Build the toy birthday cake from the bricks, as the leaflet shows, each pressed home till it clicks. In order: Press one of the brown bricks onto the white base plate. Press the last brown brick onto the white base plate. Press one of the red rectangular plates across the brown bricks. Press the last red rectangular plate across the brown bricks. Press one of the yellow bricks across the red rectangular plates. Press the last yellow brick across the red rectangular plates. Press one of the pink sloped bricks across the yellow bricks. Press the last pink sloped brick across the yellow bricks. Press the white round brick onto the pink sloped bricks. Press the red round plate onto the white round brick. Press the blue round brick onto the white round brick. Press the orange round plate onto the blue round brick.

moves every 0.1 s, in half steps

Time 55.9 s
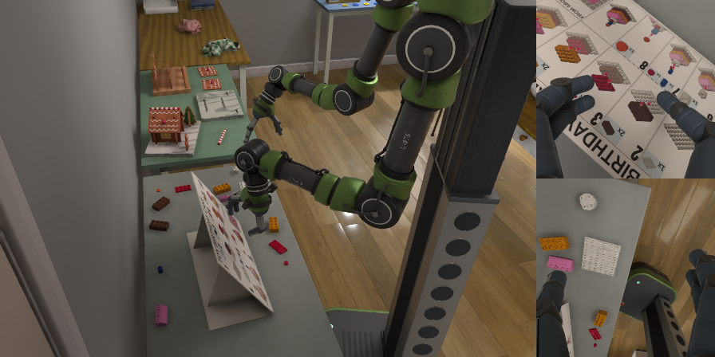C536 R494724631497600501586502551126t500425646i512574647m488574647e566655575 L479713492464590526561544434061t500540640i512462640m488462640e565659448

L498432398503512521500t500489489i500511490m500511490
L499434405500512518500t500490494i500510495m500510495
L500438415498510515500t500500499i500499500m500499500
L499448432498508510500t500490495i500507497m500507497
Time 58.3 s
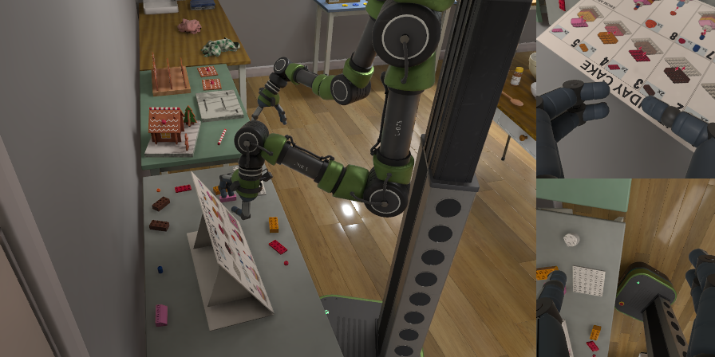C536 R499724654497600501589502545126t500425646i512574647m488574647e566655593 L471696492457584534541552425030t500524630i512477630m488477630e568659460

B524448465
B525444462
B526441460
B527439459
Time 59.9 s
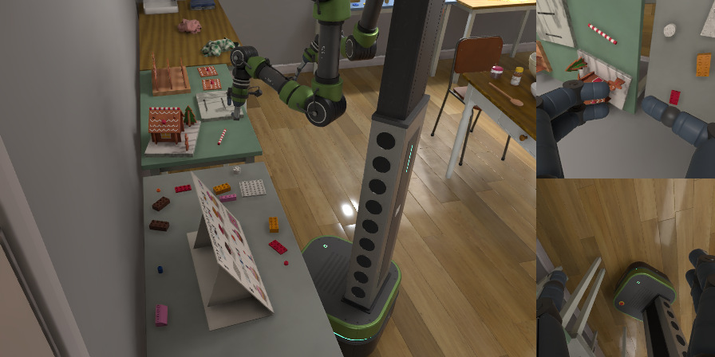C536 R551724769497600502600503508126t500425646i512574647m488574647e591656685 L465696629473584547510551415030t500524630i512477630m488477630e543659562

hold
hold
hold
hold
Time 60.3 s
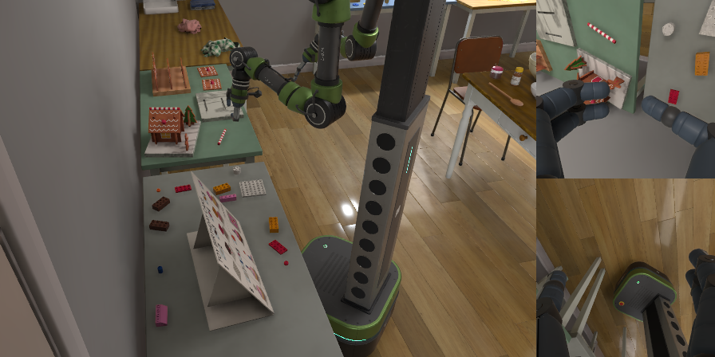C536 R551724767497600502600502508126t500425646i512574647m488574647e591655685 L465696628473584548510552415030t500524630i512477630m488477630e542659562

hold
hold
hold
hold
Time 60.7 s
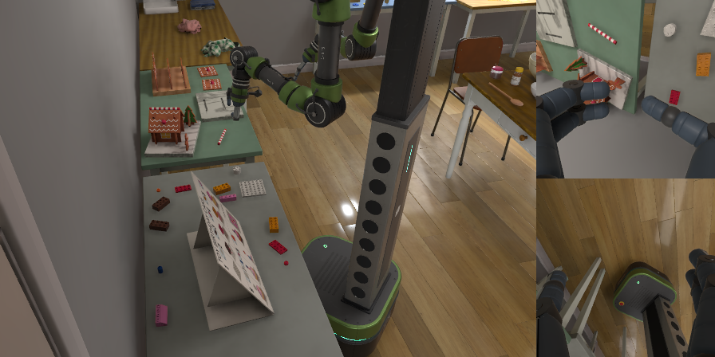C536 R551724768497600502600502508126t500425646i512574647m488574647e591655685 L465696629473584547510551415030t500524630i512477630m488477630e542659562

hold
hold
hold
hold
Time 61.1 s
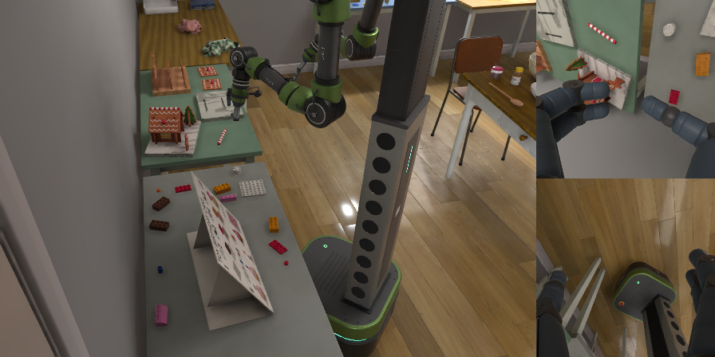C536 R551724768497600502600502508126t500425646i512574647m488574647e591655685 L465696628473584547510551415030t500524630i512477630m488477630e542659562

R502504499 L502504499
R502512499e500514500 L500514497e498514501
R500526497e500530500 L502526496e498530501
R500538497e500544500 L502540496e498544501
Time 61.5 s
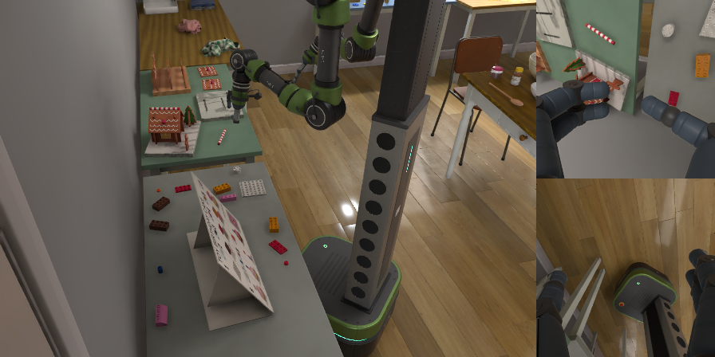C536 R551726768497600502600502508126t500425646i512574647m488574647e591657685 L465698628473584547510551415030t500524630i512477630m488477630e542661562

R500550497e500550500 L502550499e500550500
R500560497e500550503 L502562499e500552500
R502562499e500550503 L502562499e502552499
R502556499e500550503 L500558497e500550500
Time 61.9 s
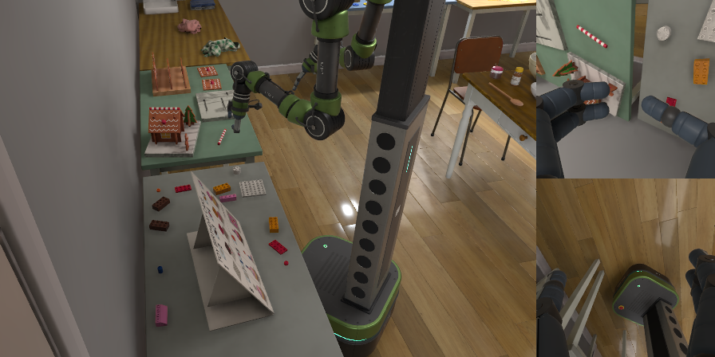C536 R551738768497600502600502508126t500425646i512574647m488574647e591666685 L465710629473584547510551415030t500524630i512477630m488477630e543670562

R502548499e500550500 L500548497e498550501
R500546497e500550500 L500548497e498550501
R500544497e500550500 L500546497e498550501
R500548497e500550500 L502548499e498550501
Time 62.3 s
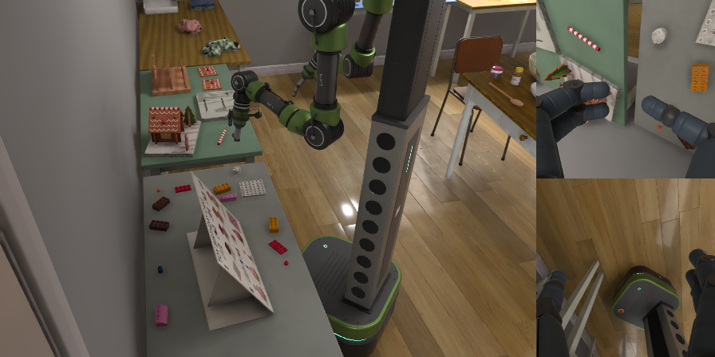C536 R551747768497600502600502508126t500425646i512574647m488574647e591675685 L465718628473584547510551415030t500524630i512477630m488477630e543679562

R502550499e500550500 L502550499e498550501
R502548499e500550500 L502548499e498550501
R502546499e500550500 L500548497e498550501
R500546497e500550500 L500548497e498550501
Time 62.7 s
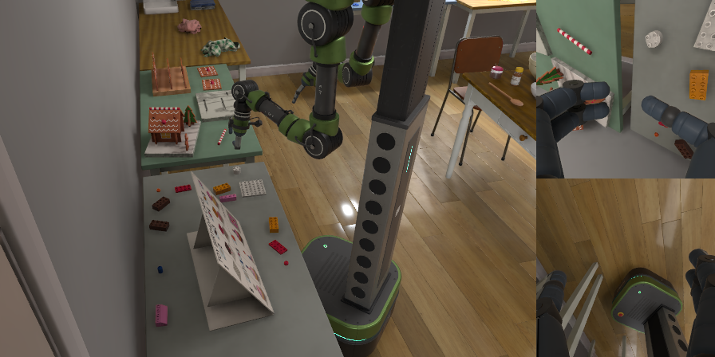C536 R551755768497600502600502508126t500425646i512574647m488574647e591684686 L465727628473584547510551415030t500524630i512477630m488477630e543688562

R500548497e500550500 L500548497e498550501
R500550497e498550501 L502550499e498550501
R502548499e498550501 L502548499e498550501
R502548499e498550501 L502548499e498550501
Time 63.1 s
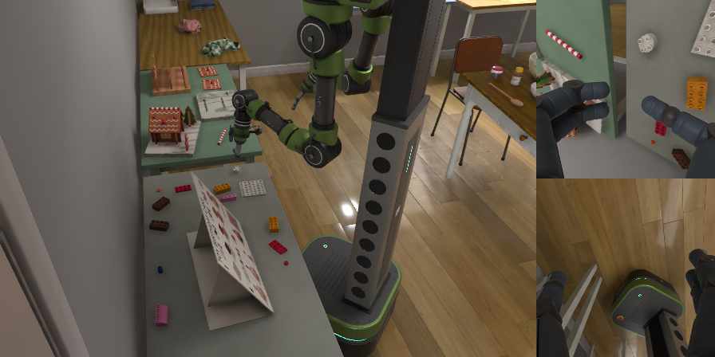C536 R551763768497600502600502508126t500425646i512574647m488574647e591693685 L465735629473584547510551415030t500524630i512477630m488477630e543696562

R502546499e500550500 L500548497e498550501
R502544499e500550500 L500546497e498550501
R500536497e500550500 L500538497e497550503
R500524497e499540498 L502524499e497540503
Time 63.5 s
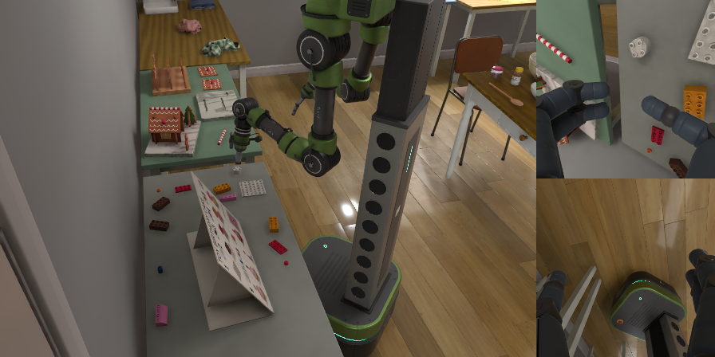C536 R551772768497600502600502508126t500425646i512574647m488574647e591701685 L465744628473584547510551415030t500524630i512477630m488477630e543705562

L502512499
hold
R502500499
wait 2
L498502494
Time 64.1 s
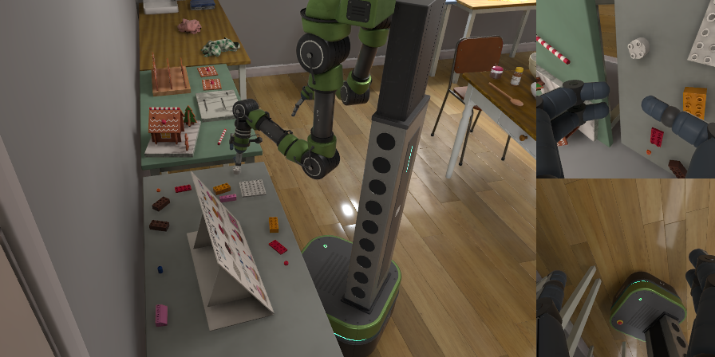C536 R551773768497600502600502508126t500425646i512574647m488574647e591704685 L465745629473584547510551415030t500524630i512477630m488477630e542708562

L483504480497502503500
L464506462492504507500
L442510439488506511500
L424514423483506515500
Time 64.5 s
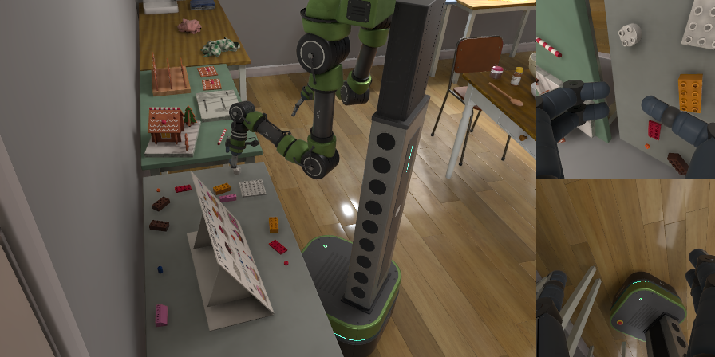C536 R551773768497600502600502508126t500425646i512574647m488574647e591704685 L460746623471585545507549413030t500524630i512477630m488477630e542708563

L415516412481508514500
L411516408478508511500
L410516406477508510500
L410516406476510505500
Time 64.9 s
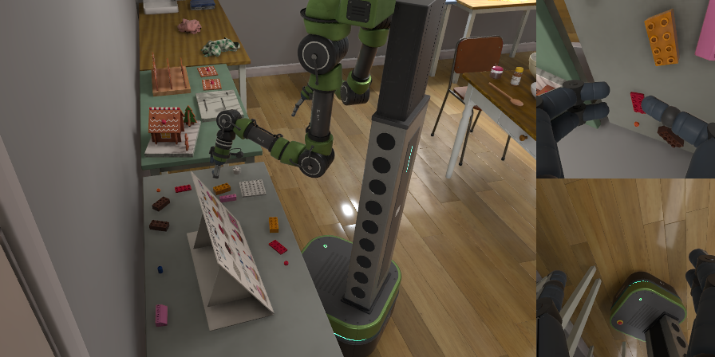C536 R551773768497600502600502508126t500425646i512574647m488574647e591704685 L446748610468587538500540408030t500524630i512477630m488477630e539708566

L410516406473510502500
L411516408473510500500
L411518405473510494500
L411518405474510491500
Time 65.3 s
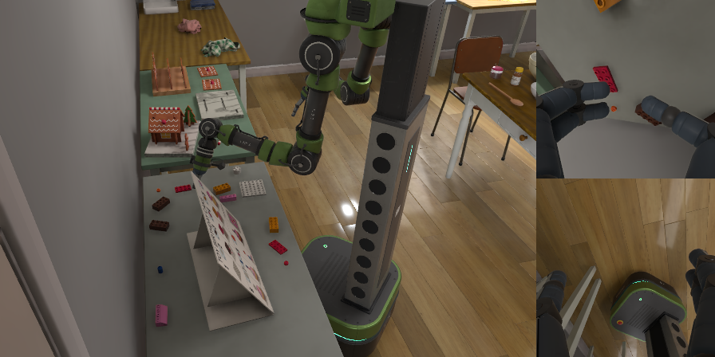C536 R551773768497600502600502508126t500425646i512574647m488574647e591704685 L428752591470592525493524403030t500524630i512477630m488477630e528708569

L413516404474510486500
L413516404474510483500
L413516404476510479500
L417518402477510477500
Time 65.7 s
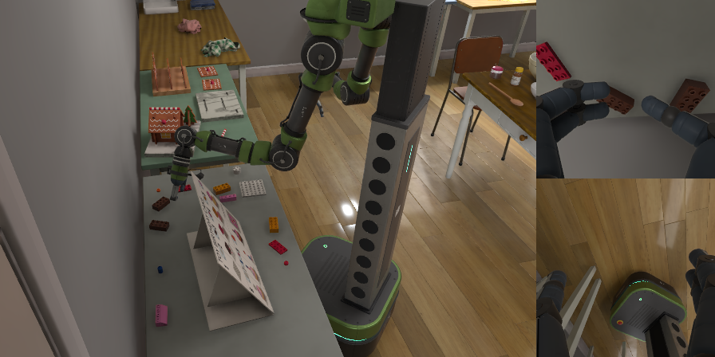C536 R551773768497600502600502508126t500425646i512574647m488574647e591704685 L415755576480597513489511401030t500524630i512477630m488477630e511704570

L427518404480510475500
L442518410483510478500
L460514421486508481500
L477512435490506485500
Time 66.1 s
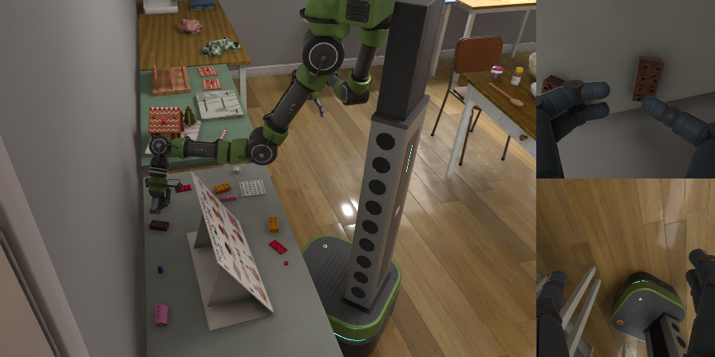C536 R551773768497600502600502508126t500425646i512574647m488574647e591704685 L402759558496600502483502401030t500524630i512477630m488477630e493697569

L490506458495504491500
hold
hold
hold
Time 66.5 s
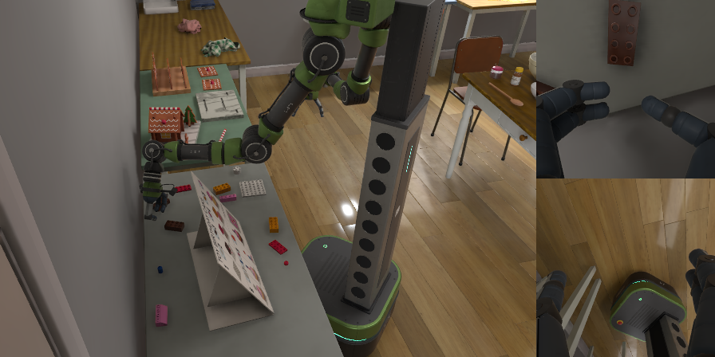C536 R551773768497600502600502508126t500425646i512574647m488574647e591704685 L401760553501600500481500402030t500524630i512477630m488477630e490695567

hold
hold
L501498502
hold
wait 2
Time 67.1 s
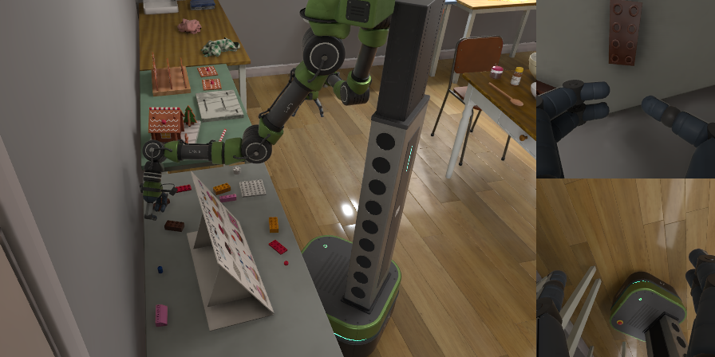C536 R551773768497600502600502508126t500425646i512574647m488574647e591704685 L401760553500600500481500402030t500524630i512477630m488477630e490695567

L504494523500508500500t500504500i500496500m500496500
L504490550501518502500t500513505i500487505m500487505
L502488584500528503500t500520515i500484514m500484514
L496488605500536503500
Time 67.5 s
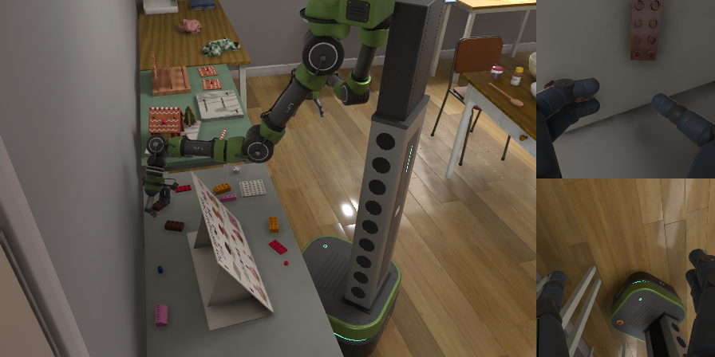C536 R551773768497600502600502508126t500425646i512574647m488574647e591704685 L401759563499600500470500405059t500539639i512463640m488463640e492696570

L488494611500538500500
L483502605500538500500i500495504m500495504
L480508587502532499500
L483510565502524499500
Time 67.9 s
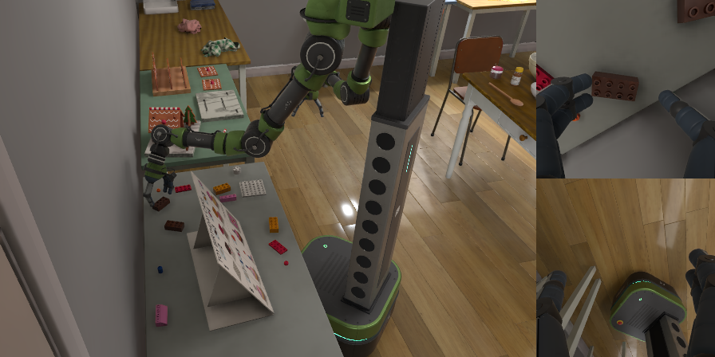C536 R551773768497600502600502508126t500425646i512574647m488574647e591704685 L398759581500600500450500413071t500545645i512457646m488457646e491695576

L489506539502514499500
hold
hold
hold
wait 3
